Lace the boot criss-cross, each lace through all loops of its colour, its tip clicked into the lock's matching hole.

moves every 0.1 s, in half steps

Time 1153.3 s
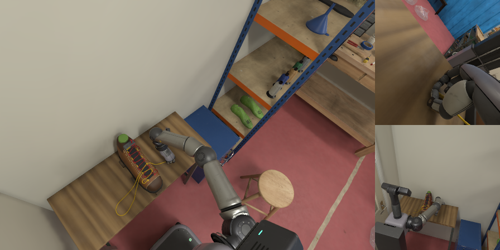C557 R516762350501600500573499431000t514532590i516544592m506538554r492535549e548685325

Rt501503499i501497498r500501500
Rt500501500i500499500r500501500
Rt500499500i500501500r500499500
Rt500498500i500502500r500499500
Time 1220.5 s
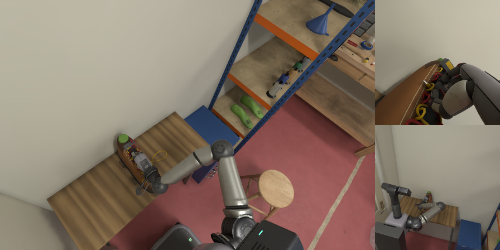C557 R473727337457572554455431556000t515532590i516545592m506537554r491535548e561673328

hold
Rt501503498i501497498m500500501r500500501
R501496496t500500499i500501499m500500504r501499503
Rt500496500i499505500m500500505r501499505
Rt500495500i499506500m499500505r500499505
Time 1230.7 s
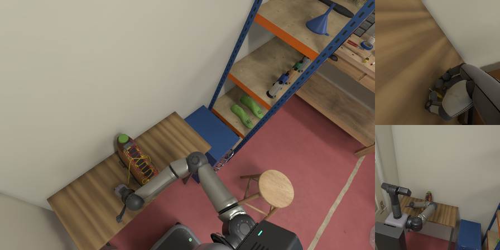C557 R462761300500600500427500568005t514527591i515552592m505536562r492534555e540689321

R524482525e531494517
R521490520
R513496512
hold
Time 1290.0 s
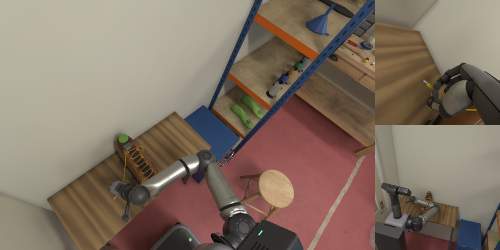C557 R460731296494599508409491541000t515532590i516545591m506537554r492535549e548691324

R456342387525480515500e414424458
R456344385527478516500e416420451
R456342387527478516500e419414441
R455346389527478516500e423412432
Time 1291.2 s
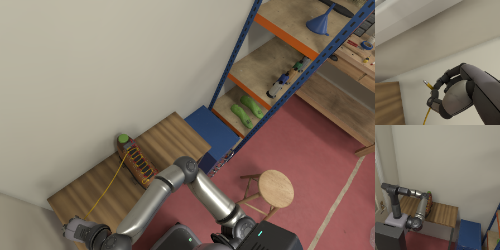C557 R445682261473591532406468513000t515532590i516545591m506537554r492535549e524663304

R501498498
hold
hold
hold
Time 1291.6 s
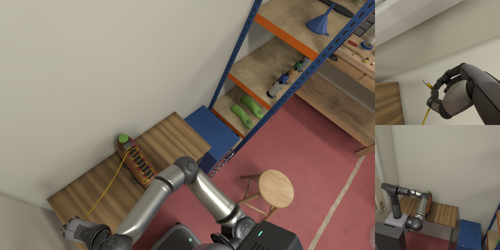C557 R445681261473591532406467513000t515532590i516545591m506537554r492535549e524663304

hold
hold
hold
hold
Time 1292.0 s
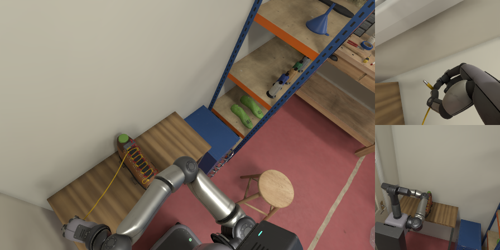C557 R445681261473591532406467513000t515532590i516545591m506537554r492535549e524663304

hold
hold
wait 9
R504500516507500498500
R507500537516502496500
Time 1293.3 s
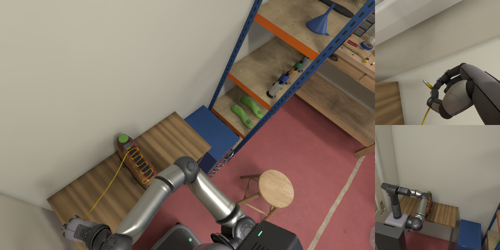C557 R445682262473591533406468513000t515532590i516545591m506537554r492535549e524663304

R511500573532506490500e523490521
R517500606545510487500e531484525
R522502634557514482500e540480529
R524502651563516480500e547476533
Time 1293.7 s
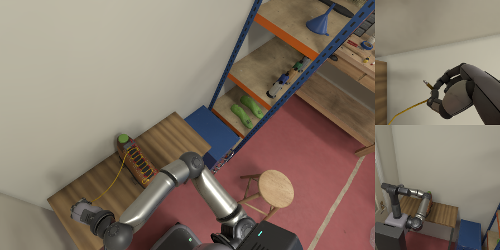C557 R448682279481582554405471511000t515532590i516545591m506537554r492535549e528661308

R527502662568516477500e549478532
R526504666570516477500e549482532
R528506665570516477500e548486529
R529510661568516477500e546492529
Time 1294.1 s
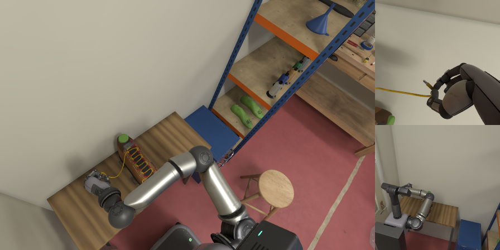C557 R452682305495559581403479510000t515532590i516545591m506537554r492535549e536658313

R532518651566516478500
R537528640561514479500
R541538625557514482500
R543546611552512483500e531516525
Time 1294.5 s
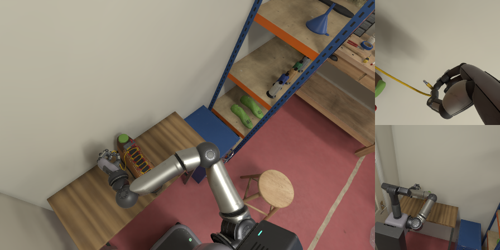C557 R458685327507530595402486512000t515532590i516545591m506537554r492535549e542658317

R545554601550512484500e525524523
R544558592545510485500e519528522
R538560574539508488500e512530518
R529562555527506491500
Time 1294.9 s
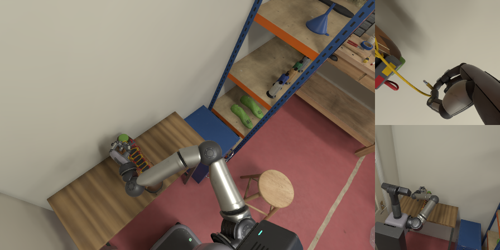C557 R464693341513506599401490514000t515532590i516545591m506537554r492535549e545661320

R516558531518504494500
R508550515
R503534503
R501518498
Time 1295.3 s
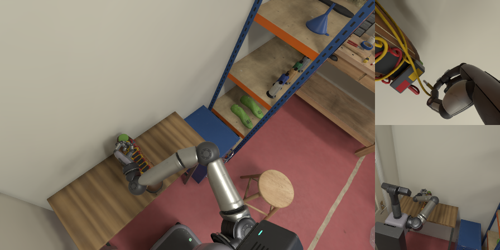C557 R466700344515500599401491515000t515532590i516545591m506537554r492535549e544665321

hold
hold
hold
hold
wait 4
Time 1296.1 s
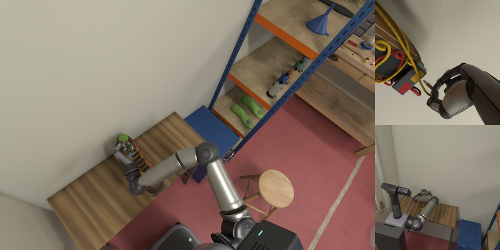C557 R466701344515500599402491515000t515532590i516545591m506537554r492535549e544666321

Rt501508496i501492496m500500501r499501500
Rt502513492i502488492
R501498496t502516490i503485490m500500499
Rr500501499
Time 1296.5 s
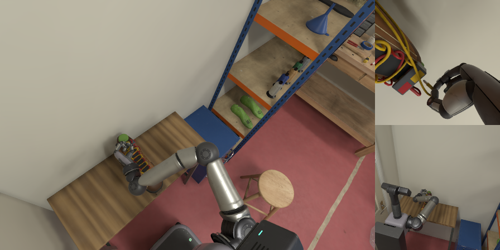C557 R466701344515500599401491515000t515533590i516545592m506537554r491536548e544666321

Rm500501498
hold
Rr500500499
hold
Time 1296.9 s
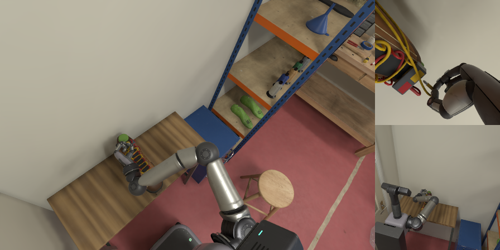C557 R466701344515500599401491515000t514533590i516545592m506538553r491536547e544666321

hold
hold
hold
hold
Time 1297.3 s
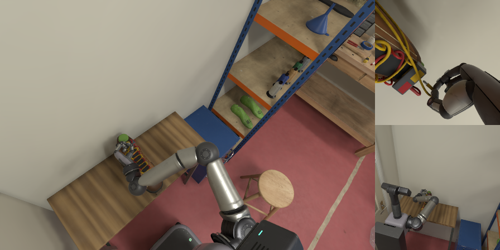C557 R466701344515500599402491515000t514533590i516545592m506538553r491536547e544666321

hold
hold
R499502498498500501500
R497506497493500502500
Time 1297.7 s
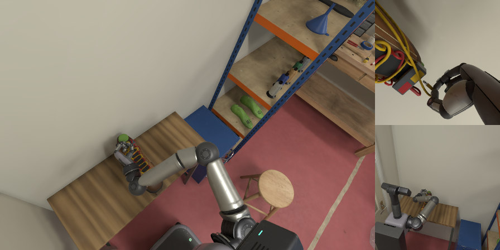C557 R466701344515501599402491515000t514533590i516545592m506538553r491536547e544666321

R497510497
R497512495
R499510496
R499510496
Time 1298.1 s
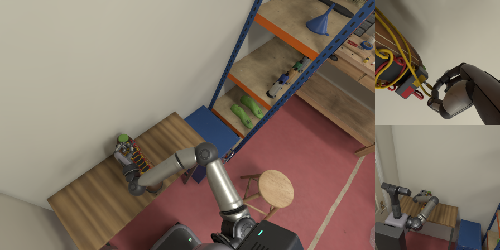C557 R466703344515503599402490515000t514533590i516545592m506538553r491536547e544667321

hold
hold
hold
R500508500
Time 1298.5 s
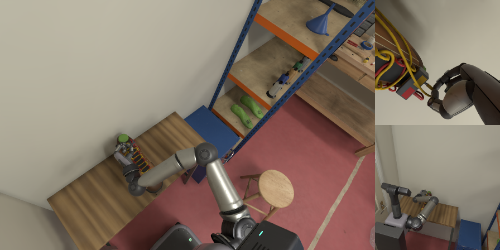C557 R466703344515503599402490515000t514533590i516545592m506538553r491536547e543667321

R500510500
hold
hold
hold
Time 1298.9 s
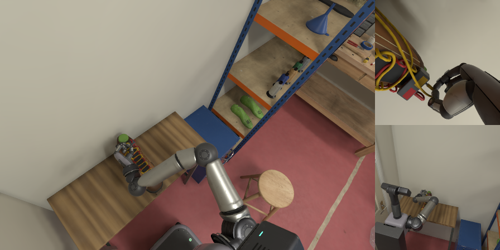C557 R466704344515503599402490515000t513533590i516545592m506538553r491536547e543667321

hold
R501508498
R500512500499500504500t505522484i505479482
R500516500500500506500t506524481i506477479
R500520500501500511500t506525480i506476478
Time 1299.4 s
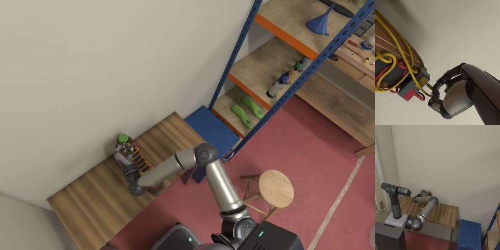C557 R466704344515503599402488515000t513534590i516546593m506538553r491536547e543668321

R500522500501500511500
Ri507476477
hold
hold
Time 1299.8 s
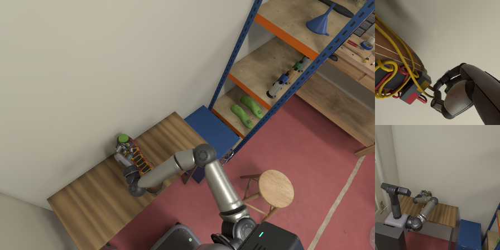C557 R465705344514503599403483515000t509535590i515546593m506538553r491536547e542669321

hold
R500506500
R501500498t509518487i505481484m500499502r500499502
R501498498t507504496i502494494m500498506r500499504
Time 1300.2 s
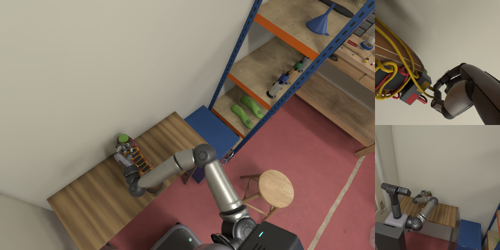C557 R465705344514504599403483515000t509535590i515546593m506538553r491536547e542669321

Rt505493500i500505498m500499508r500497506
Rt505492501i499507499m500501506r500498507
Rt504492501i498507500m500500504r500499505
Rt502496501i499503501
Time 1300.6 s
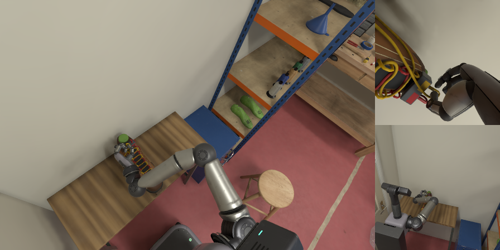C557 R465706344515504599403483515004t514528590i515552591m506537561r491533555e542669321

R501496496t501499500
R501488498501502496500t499500500
R502482499500500492500e508492502
R502474501502500484500e512482501
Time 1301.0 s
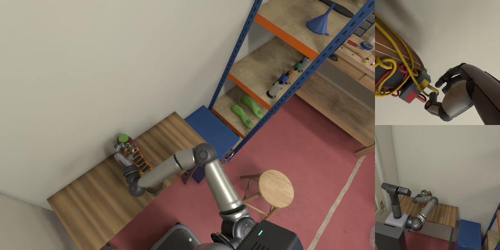C557 R465704344515503599402485515005t514526591i515552592m506536562r491534556e543668321

R504472501502500478500e514480502
R506470502502500476500
R506472502502500478500
R504480499500500484500
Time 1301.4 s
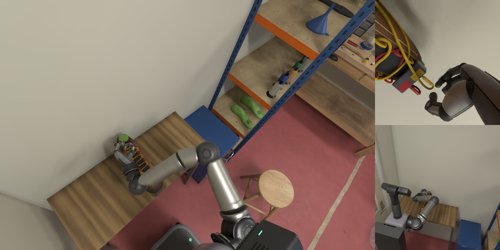C557 R466700344515501599401496515005t514526591i515552592m506536562r491534556e545665321

hold
hold
hold
hold
R507502498
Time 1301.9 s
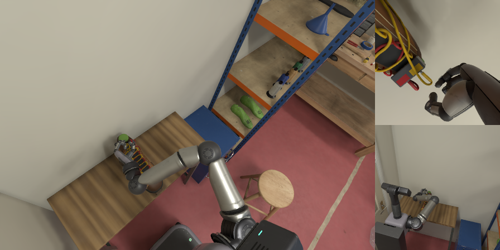C557 R466699344515500599401500515005t514526591i515552592m506536562r491534556e545663321

R514506495
R518510496
R514512495
R509512498
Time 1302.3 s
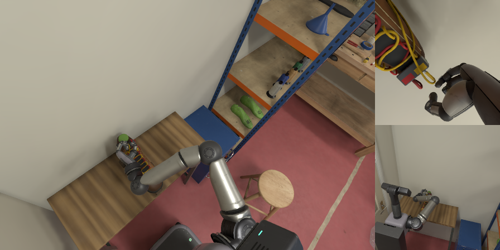C557 R469700344515500599401500515005t514526591i515552592m506536562r491534556e546664321

R505514497
R502514499
R502514501
R504514501
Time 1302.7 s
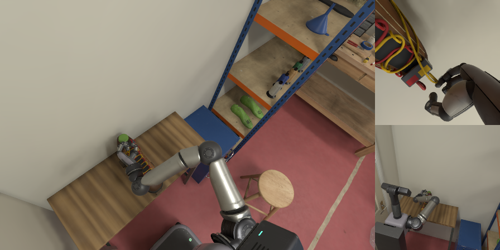C557 R469702344515500599401499515006t514526591i515553592m506536562r491534556e546664322

R503518503i500499499
R503520503i500498499
R501522502
Ri501497499
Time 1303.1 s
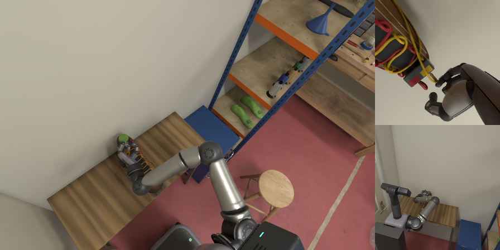C557 R470702344515500599401498515006t514526591i514554593m506536562r491534556e546665322

Ri501496498
hold
Ri501496498
hold
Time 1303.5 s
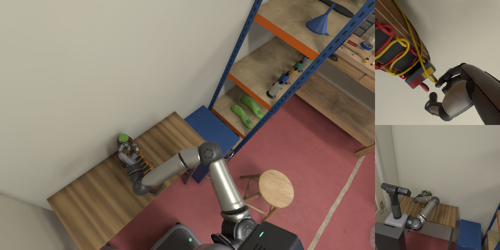C557 R470703344515500599401498515005t514526591i515553592m506536562r491534556e546665322

hold
hold
R500504500
R499494498
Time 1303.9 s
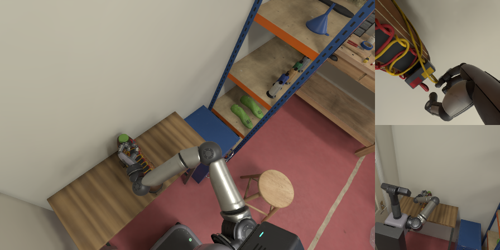C557 R470703344515500599401499515005t514526591i515552592m506536562r491534556e546665322

R492490498
R484488498
R478496498
R476504498
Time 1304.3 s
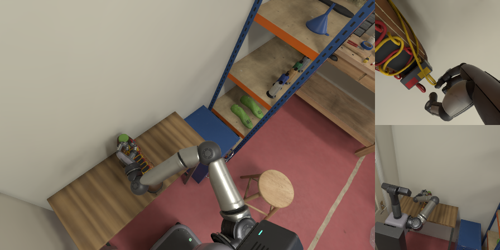C557 R468702344515500599401500515004t514526591i516549590m506536562r491534556e545664321

R482516499
R490524499i500501501e486520498
Ri499502501e492516500
R501512498
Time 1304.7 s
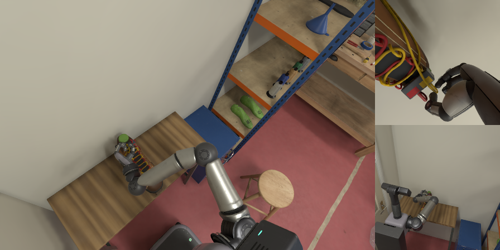C557 R466705345515500599401500515004t514527591i515551591m506536562r491534556e543666321

hold
hold
hold
Rt500505500i500496500
hold
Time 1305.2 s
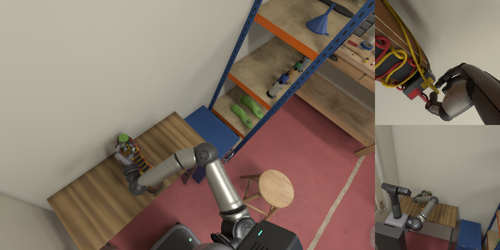C557 R466706345515500599401500515002t514529591i515550592m506536562r491534556e543667321

Rt501505500i501495500
Rt501504500i501495500
Rt500503500i500500501
Rt500504500i500501500
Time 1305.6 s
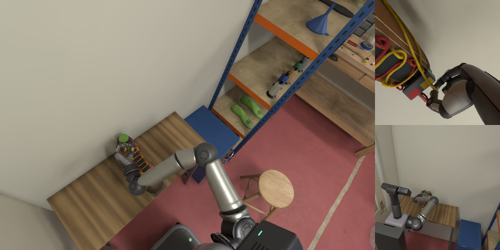C557 R466706345515500599401500515000t514531591i516547593m506536562r491534556e543667321

Rt500501498i500497498
Rt501504497i501493497m500500499r500500498
Rt501506496i502491496m500500497
Rr500500497
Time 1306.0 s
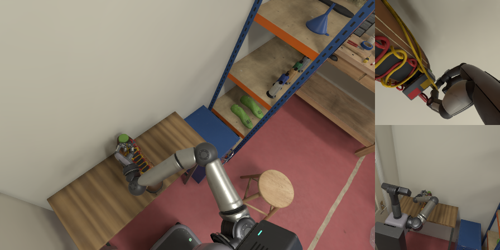C557 R466706345515500599401500515000t515532590i517546592m506536560r491534554e543667321

Ri501493496m500500497
Rm500500497r500500498
Rr500500498
Rm500500497r500500498
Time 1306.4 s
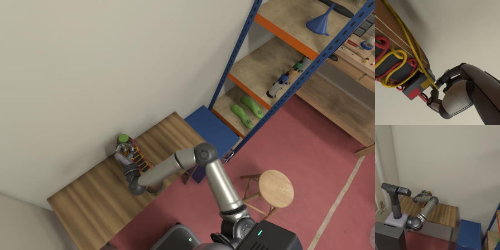C557 R466706345515500599401500515000t515532590i516546592m506536557r491534551e543667321

hold
Rm500500497r500501498
hold
hold
R501494496m500501499r500501498
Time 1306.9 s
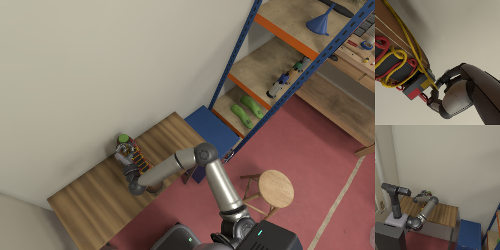C557 R466706345515500599401500515000t515532590i516546592m506536554r491535549e543667321

R501492496
R501490498
hold
hold
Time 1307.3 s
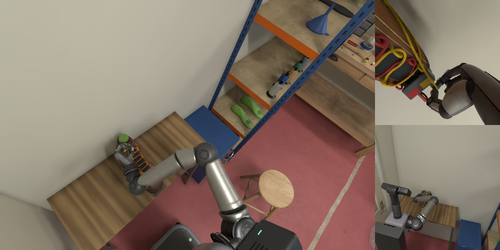C557 R466705345515501599401500515000t515532590i516545592m506537553r491535547e543666321

R501494496
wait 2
Rt500505498i501494497
Rt499501499i500499498m500500504r500499503
Rt499496500i499504500m500499508r500499504
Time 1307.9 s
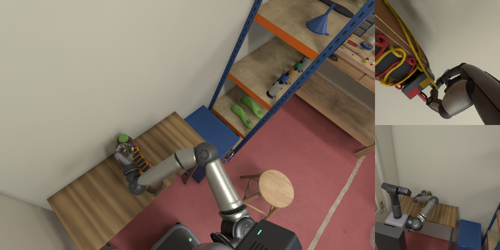C557 R466705345515500599401500515000t516532590i516546592m506537554r491535548e543666321

Rt499495500i499506500m500500507r500499505
Rt499495500i499506500m500500505r500500505
Rt499497500m500500503r500500504
Rt500499500i500501500
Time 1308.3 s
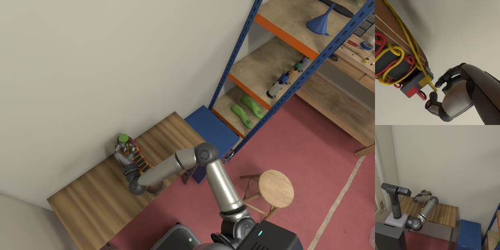C557 R466705345515500599401500515005t515527590i515552591m506537561r491534554e543666321

hold
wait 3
R499498498
R498498491
R496498478
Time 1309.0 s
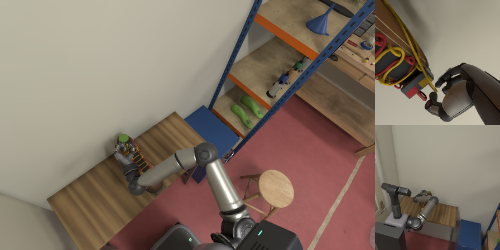C557 R466705344515500599401500515005t515527590i515552592m506536562r491534555e543666321

R496488470
R496472470
R496458476
R497452481e505482497
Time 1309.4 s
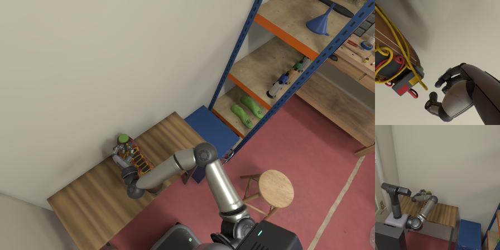C557 R465701340515500599401500515005t515527590i515552592m506536562r491534555e542664319

R500458485
hold
hold
hold
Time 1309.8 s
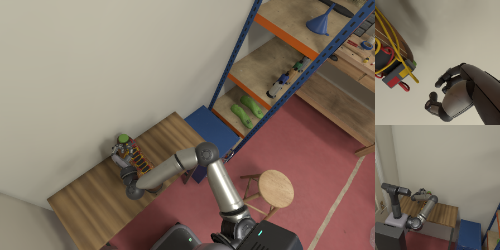C557 R465697339515500599401500515005t515527590i515552592m506536562r491534555e543663319

R499496498
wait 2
R498490483t499492501i498508500
R496480468t499491501i498509500e486478484
R492464444i499507500e474454466
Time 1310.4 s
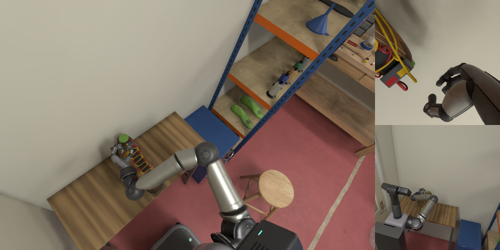C557 R465696338515500599401500515014t514521591i514558592m506536562r491534555e542662319

R489450427t500497500e466432448
R487438416e466418435
R488428414e470412426
R489422418e479416424
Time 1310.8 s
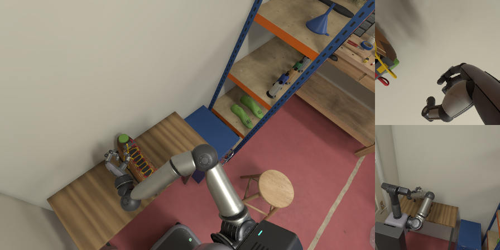C557 R463688327515500599401500515018t514518591i514561592m506536562r491534555e538651310

R489420425e487422426
R492428436e493434432
R493440450
R496462468
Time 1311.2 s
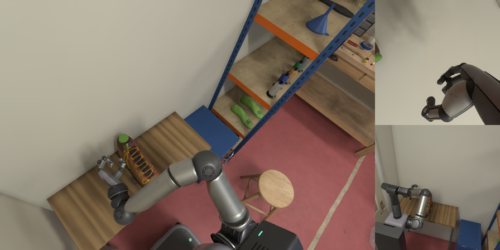C557 R461677316515500599401500515018t514518591i514561592m506536562r491534555e536640300

hold
hold
hold
hold
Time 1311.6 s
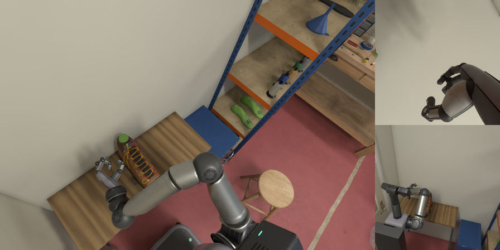C557 R461675315515500599401500515018t514518591i514561592m506536562r491534555e536638298

hold
hold
hold
hold
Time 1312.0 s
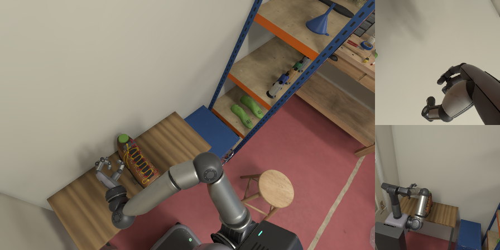C557 R461674315515500599401500515018t514518591i514561592m506536562r491534555e536638298

hold
hold
hold
hold
